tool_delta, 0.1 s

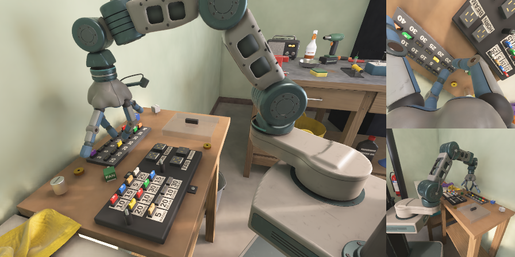R -221 297 499, 1 100 -1, -29 0 -96, 160, tips 0 -126 136, 18 0 157, 0 126 136, -18 0 157. Base. Camera 387, -1 50 87, 100 2 0

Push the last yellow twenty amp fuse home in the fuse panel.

R471475518500499500500t500501500i500500500m500500500r500500500
